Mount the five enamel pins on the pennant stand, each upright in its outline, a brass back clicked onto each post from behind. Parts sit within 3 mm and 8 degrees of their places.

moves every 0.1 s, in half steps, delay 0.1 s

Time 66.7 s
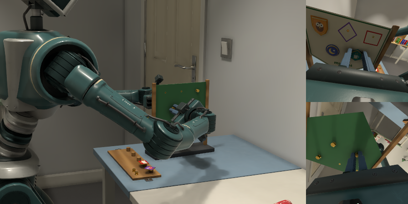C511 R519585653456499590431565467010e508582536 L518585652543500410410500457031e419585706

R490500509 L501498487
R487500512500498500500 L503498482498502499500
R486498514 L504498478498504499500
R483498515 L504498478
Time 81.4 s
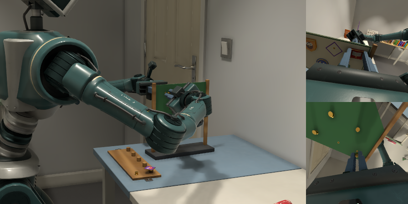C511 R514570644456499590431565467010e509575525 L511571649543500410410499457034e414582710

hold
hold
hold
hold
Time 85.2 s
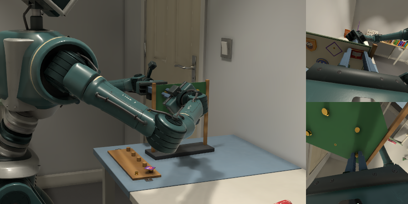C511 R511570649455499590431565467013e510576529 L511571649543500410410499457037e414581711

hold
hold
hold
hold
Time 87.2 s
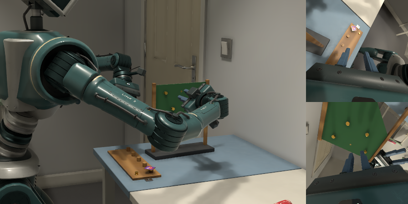C511 R527570641456499590431565467021e510574528 L480592622510584447428469437042e432555713

L545550406540482518500
L549556414540480518500
L550562421541476516500
L549570435538472513500
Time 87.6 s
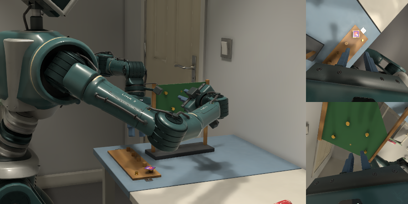C511 R527570641456499590431565467021e510574528 L490605603504597477442484420042e459552685

L547572452534472511500
L536560473527478508500e527506408
L524544488518484505500e516502437
R500500500 L512524496507492503500e504506474
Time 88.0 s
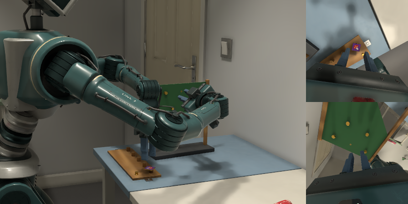C511 R527570641456499590431565467021e510574528 L498618596500600499457499410042e466553664

L503510499502496501500e501506492
L500502500
hold
hold
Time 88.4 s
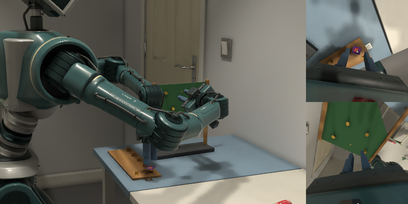C511 R527570641456499590431565467021e510574528 L499619596500600500459500409042e466553662

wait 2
L500506500
L500514500
L502522501
L502524501
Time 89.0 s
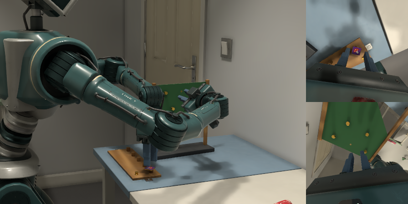C511 R527570641456499590431565467021e510574528 L499621596500600500459500409042e466555662

L499518502
L500510500
L500504500
L500502500500500500460
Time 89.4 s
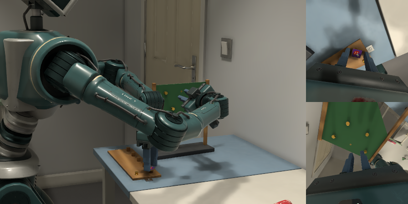C511 R527570641456499590431565467021e510574528 L499624596500600500459500409042e466556662

L500500500500500500460
L500500500500500500461
hold
hold
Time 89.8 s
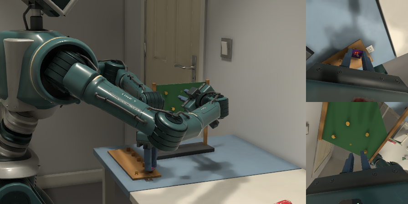C511 R527570641456499590431565467021e510574528 L499624596500600500459500409028e466556662

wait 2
L500494500
L500488500
L500478500
L499470502498502499500
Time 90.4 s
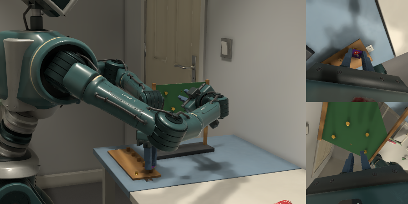C511 R527570641456499590431565467021e510574528 L499622596500600500459500409028e466555662

L494456504497508497500
L486444508492516493500
L474434522485526488500
L467428541479534483500e470470600
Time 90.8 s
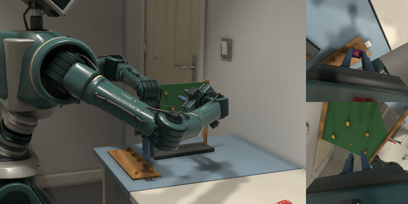C511 R527570640456499590431565467021e510574528 L497612597504600495451498413028e464550672

R499504491495498496500 L465430563476540480500e450472622
R497510480491496490500 L463436580473540475500
R492520460484490481500 L465444591470538471500
R481530445475484471500e504454461 L468452599470536471500
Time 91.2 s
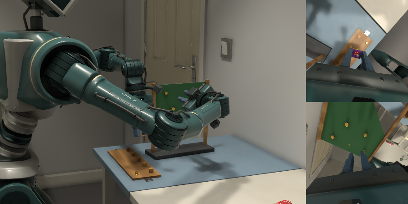C511 R526571637454506588436567462021e511571524 L489597612517595473427494432028e448547701

R467542436468482466500 L472458605471534469500
R457550434465480463500 L478460607470530467500
R450554436466480461500 L484464607471528465500
R449554439466480461500 L490466610471526463500
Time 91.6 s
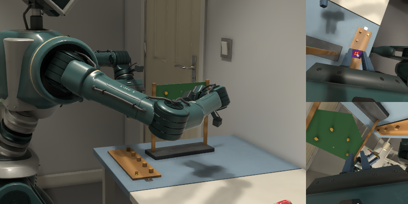C511 R518581624449539576461568438021e510561514 L483587635528580447412500453028e414552722

R448556441464478460500 L502468612470522461500
R446556445464478460500 L512468612471520459500
R447556447466480461500 L532468605474518456500
R449558448466480461500 L553470591475518454500
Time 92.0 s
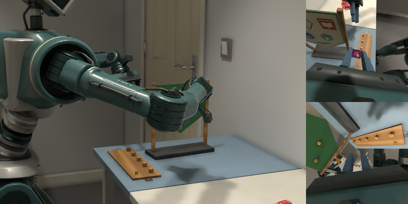C511 R506594611456572554492556418021e509556509 L485580659538555426408518465028e393556725

R450560451464478460500 L577476560478516451500
R450560451464478460500 L596478529479514449500e573554477
R453560454466480461500e516498525 L605482494482512448500e593556465
R458562458466480461500 L607486468484510447500e600560453
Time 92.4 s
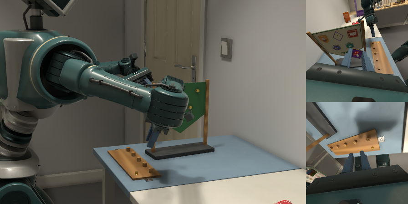C511 R495607600475593526519531407021e510554511 L503574670544525414416545470028e407568720

R468558466469482464500 L592492456488508453500
R476550474475486471500 L575492456492506460500
R485534483484490481500 L548494465496502473500
R492520493491494490500 L525498480498500484500
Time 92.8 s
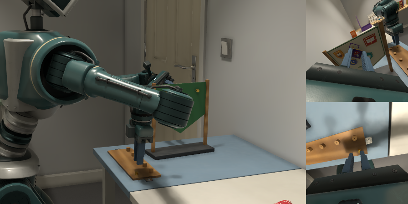C511 R488619593497600503535504406021e514559520 L521572662543502410433568470028e423577709

R499508497495498496500 L510498491
R500502500
hold
hold
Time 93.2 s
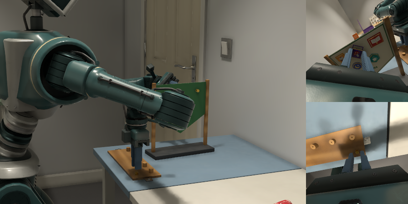C511 R488621593500600500536500407021e514559522 L523572661544500410436571469028e424578708

hold
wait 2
R500506500500500500495 L501500496
R500514500 L502502494
R500520500 L504502491
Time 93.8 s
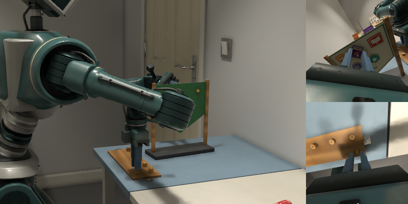C511 R488622593500600500536500407016e514560522 L523572660544500410436571469028e425578708

R500522500 L505502487
R500516500 L505500487
R500510500500500500484 L504500489
L506500490
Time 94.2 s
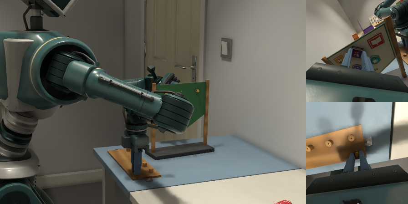C511 R488626593500600500536500407011e513562522 L524572658543500410436571469028e426578707

L505500491
L504500495
L501500496
R500494500501502503500
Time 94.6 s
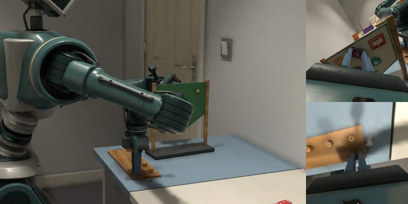C511 R488626593500600500536500407010e513562522 L525572656544500410436571469028e426579706

R499482502504504506500
R504458506512506513500
R510436513519510522500
R524422522526516532500
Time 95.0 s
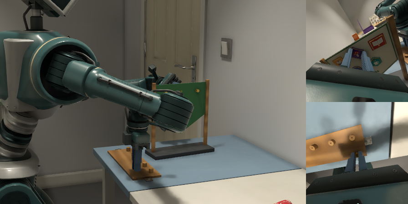C511 R489619594493600507532509406010e512557516 L525572656544500410436571469028e426579706

R537418532532520538500
R549420540534520539500
R557424548534520539500
R561428554536520540500
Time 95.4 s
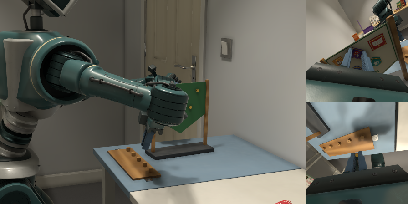C511 R497601601469589532513538408010e509553508 L525572656544500410436571469028e426579706

R563432559536522540500
R562438567536522540500
R562440571536520540500e514520536
R560444577534520539500e517524545
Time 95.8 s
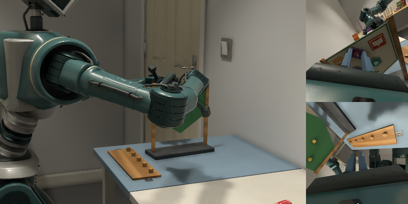C511 R511586615452564560484561422010e511556512 L525572656544500410436571469028e426579706

R556448582534520539500e516532553
R549456590536522540500
R545462595536522540500
R534470595533520536500
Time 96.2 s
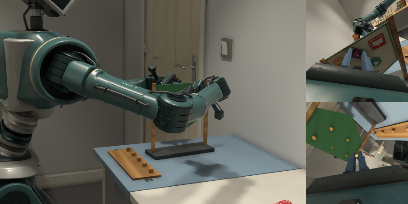C511 R523575633448530580453569445010e514565526 L525572656544500410436571469028e426579706

R525476589530518533500
R514484568522514526500
R507492543513510516500
R500498522506504507500
